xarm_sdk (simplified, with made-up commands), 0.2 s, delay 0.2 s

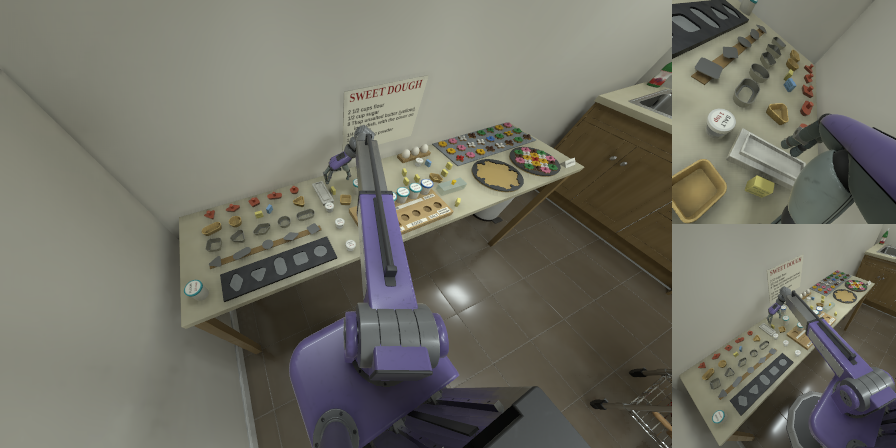R 726 -230 94, 1 1 -100, 24 97 2, 84, tips 15 -2 122, 24 97 121, 7 97 123, -8 31 78, -19 32 71. Base. Camera 22 136 811, 53 -27 -80, -45 -89 0
arm.set_servo_cartesian([726.2, -229.5, 94.2, 179.1, 0.3, 165.9])
arm.set_gripper_position(771)
arm.move_thumb(14.7, -2.3, 121.8)
arm.move_index(24.2, 96.9, 121.2)
arm.move_middle(6.5, 97.5, 123.1)
arm.move_ring(-8.4, 31.1, 78.2)
arm.move_little(-18.5, 32.0, 70.6)
base.move(0.0, 0.0, 0.0)

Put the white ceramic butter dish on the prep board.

arm.set_servo_cartesian([766.7, -165.8, 68.7, 178.5, 0.1, 177.5])
arm.set_gripper_position(772)
arm.move_thumb(14.7, -2.5, 121.8)
arm.move_index(24.1, 96.1, 121.4)
arm.move_middle(6.5, 97.6, 123.1)
arm.move_ring(-8.4, 31.5, 76.9)
arm.move_little(-18.3, 32.1, 70.9)
